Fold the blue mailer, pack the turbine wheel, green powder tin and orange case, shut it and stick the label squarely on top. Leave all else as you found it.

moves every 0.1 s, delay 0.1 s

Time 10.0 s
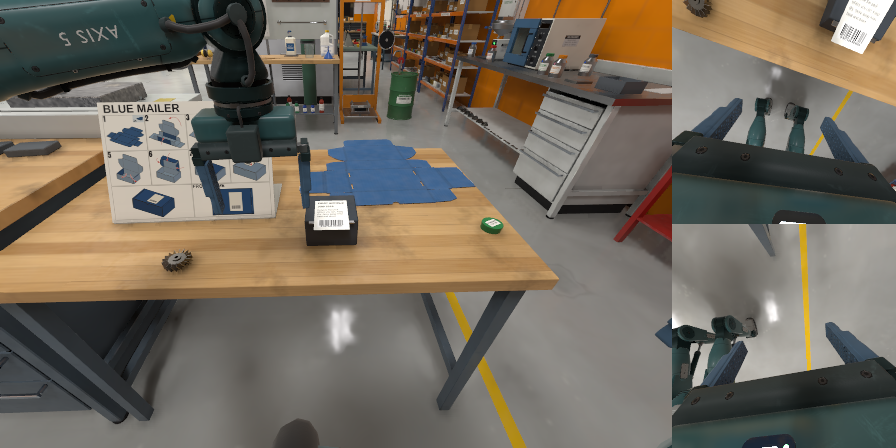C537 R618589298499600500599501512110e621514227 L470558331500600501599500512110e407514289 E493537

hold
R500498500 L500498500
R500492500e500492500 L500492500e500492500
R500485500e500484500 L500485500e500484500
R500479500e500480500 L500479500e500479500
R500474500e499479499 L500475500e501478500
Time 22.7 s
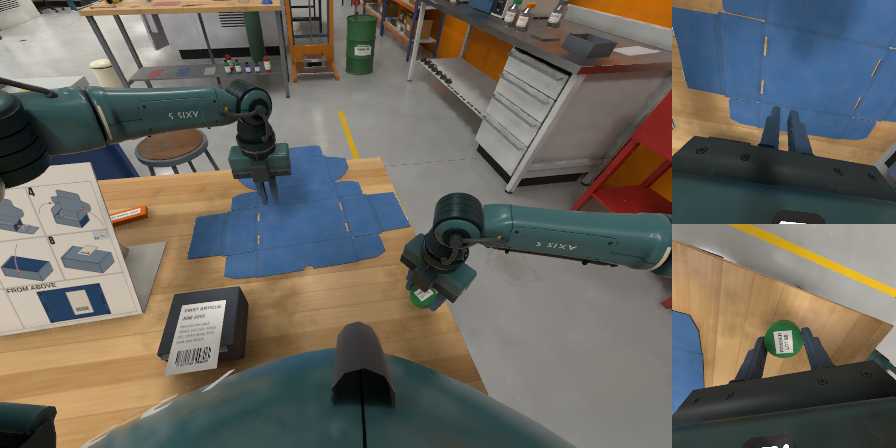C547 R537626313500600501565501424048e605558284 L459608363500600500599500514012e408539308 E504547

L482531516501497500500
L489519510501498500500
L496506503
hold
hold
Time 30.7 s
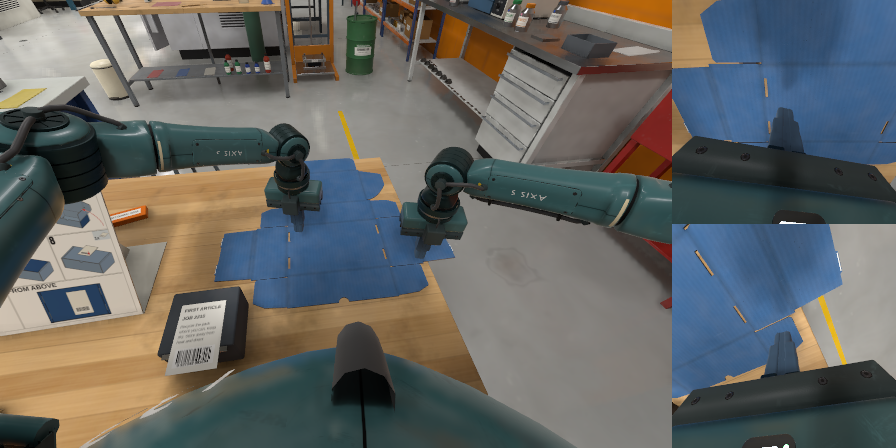C547 R541623338499600500599501489000e598554291 L473623357500600500599500489000e417546312 E504547

R530497538 L475497528
R530498538 L476497527
R528498535500501499500 L478497525
R517498521 L487498516
R505499507 L495500505
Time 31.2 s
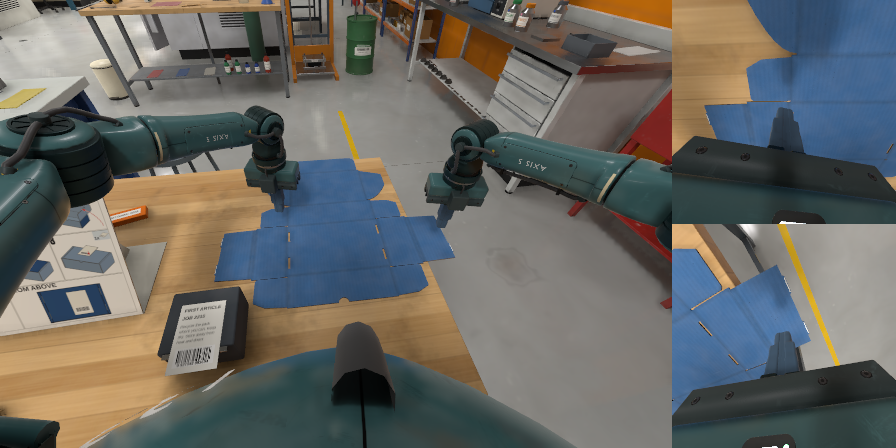C547 R559621360499600500599500488000e593553295 L460621373500600500599500489000e419548312 E504547

hold
hold
hold
hold
R492507521507493500500 L483506499500493500500
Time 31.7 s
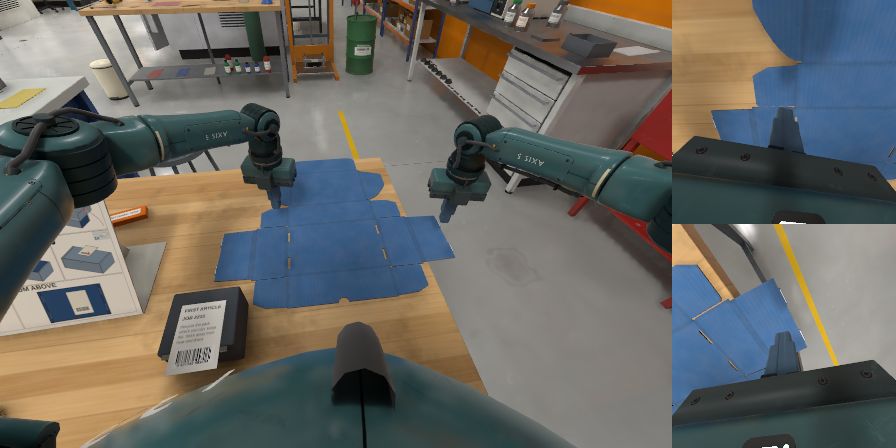C547 R559621361500600500599500488000e593553295 L459621373500600500599500488000e419548312 E504547

R484514543514487500500 L466513498500487500500
R480517549516485500500 L460518497500485499500
R481517545516486500500 L466518497500486500500
R488521530511491500500 L479520497500491500500
R494524514505496500500 L492523498
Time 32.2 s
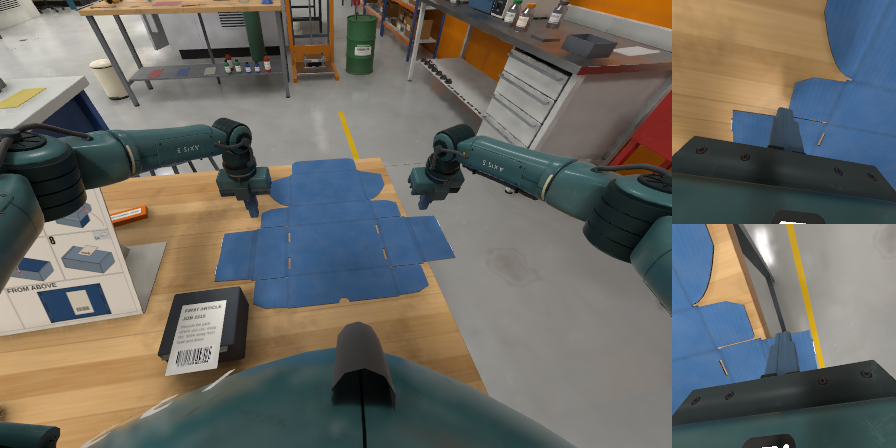C547 R551630382497597524599501510000e578560301 L443630372500600500599500512000e409552309 E504547

R498522505 L498519499e504506501
R500516500 L502512498
R501509496 L505505497
R502506493 L507502495
R505503490500501500500 L508501496500502500500
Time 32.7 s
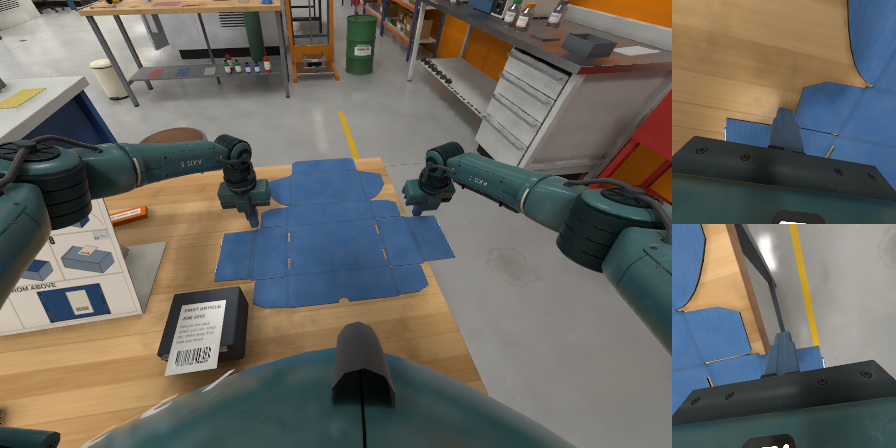C547 R550637382497597526599500511000e577563300 L444636371500600500599500512000e410553309 E504547

R508501487500503500500 L509501498500503500500
R512500484500505500500 L513501499500505500500
R514501480500506500500 L515501500500506500500
R515501478500506500500 L515501500499506500500
R515500478500505500500 L515501500499506500500
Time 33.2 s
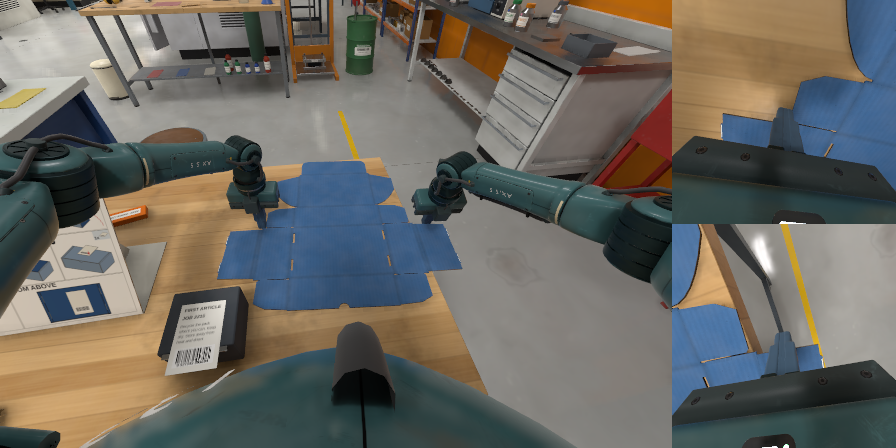C547 R557638372499597526600500503000e590562295 L450636370500600500600500503000e413554310 E504547

R514500478500505500500 L516501500500506499500
R514500478500506501500 L516501500500506499500
R514500478500506501500 L516501499500506500500
R513501478500506500500 L515501499500506500500
R511501481499505500500 L513501499500505499500
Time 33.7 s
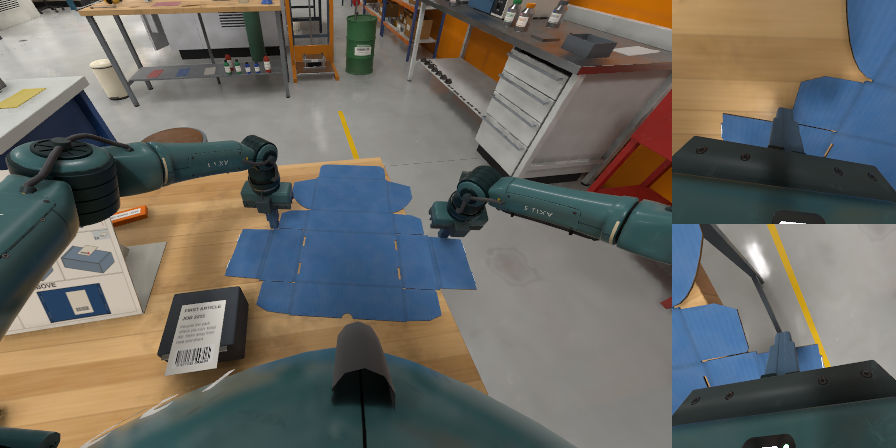C547 R564638360502596527600501492000e602560286 L458636370500600500600500492000e418554311 E504547

R508500486499504500500 L510501500500504499500
R505495495 L504500503
R501489503 L499497505
R497480507496500500500 L496487506
R491472507491500501500 L496476506
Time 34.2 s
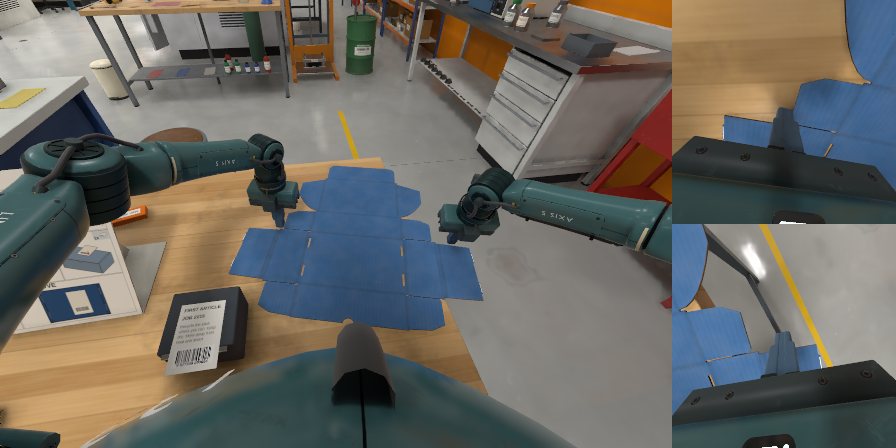C547 R566633358503597524599500488000e604558285 L460633371500600500599500488000e420554312 E504547

R484468509484500502500 L498467506
R479469509480500502500 L501466505
R484479506486500502500 L501478503
R494493501
L500499499
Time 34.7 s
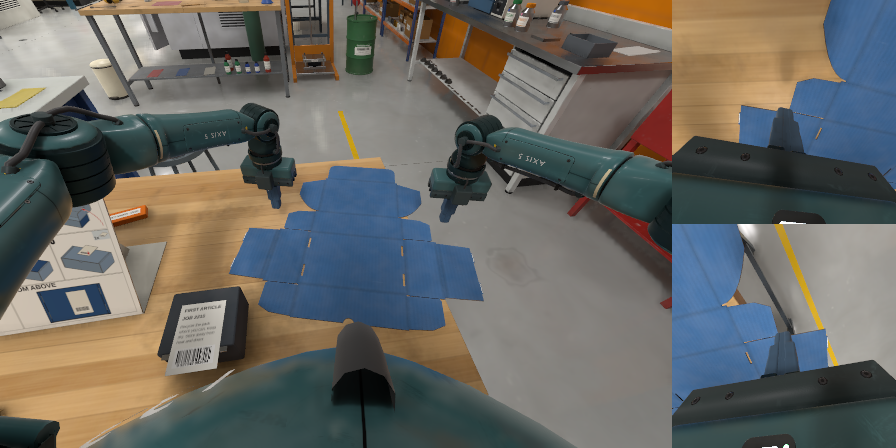C547 R559621361499600500599501488000e593553295 L459621373500600500599500489000e419547312 E504547

hold
hold
hold
R500517501 L500517502
R500533503 L499532503
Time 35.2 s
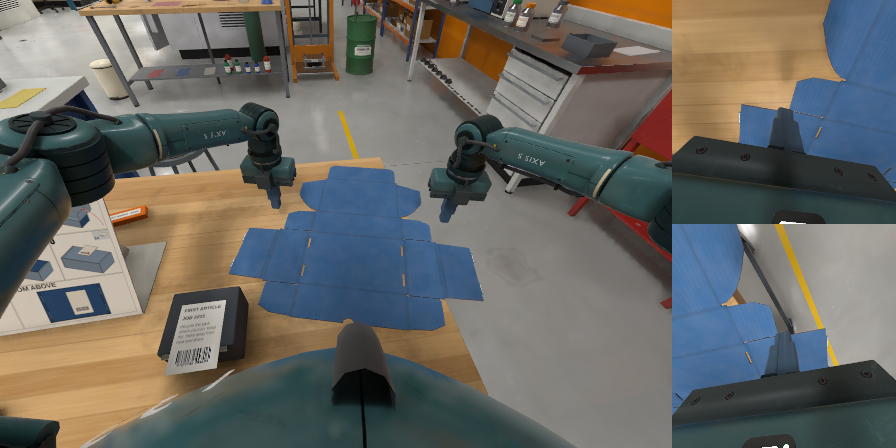C547 R559623361499600501599501488000e592555295 L459623374500600500599500489000e419549313 E504547

R500534503 L500533503
R500524502 L500524502
R499517500500500500500 L500517500
R499512500 L500512500
R499507500 L500507501
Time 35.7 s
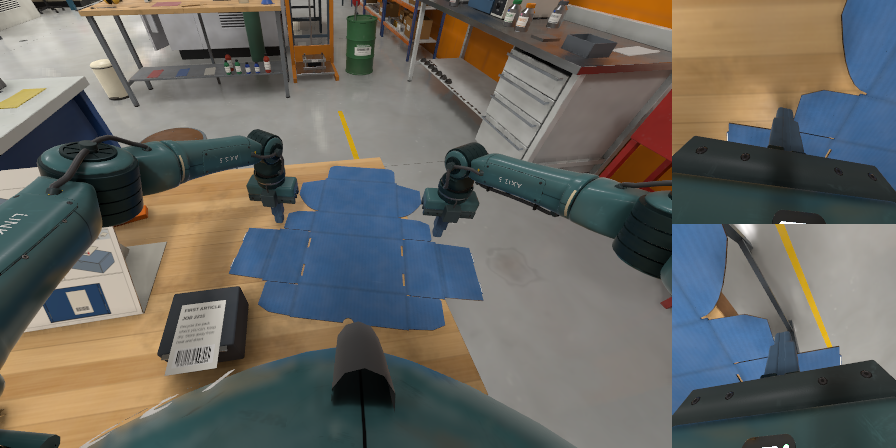C547 R559636362499600500599501488000e588560296 L459635374500600500599500489000e423556312 E504547

hold
hold
hold
R497500501 L504502500
R494500502 L507501500
R493500502 L509501499
